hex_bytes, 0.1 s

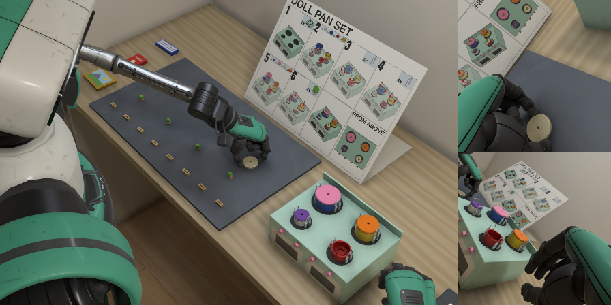R 273 892 536, 4 86 50, 7 -50 86, 12, tips 15 33 124, 21 60 125, 4 61 125, -12 61 122, -28 63 109. L 54 1005 960, 1 100 -1, -97 1 -26, 20, tips 15 -22 124, 15 -70 126, 7 -44 69, -10 -40 61, -21 -40 55. Base. Camera 1029, 0 71 70, 100 0 0

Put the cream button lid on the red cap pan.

800800800800800800DF98008008008008008008008008008008008008008008008018007BF800800800F308008188017F37F28028007FF7F18007F37FF7F97F67EC800800800
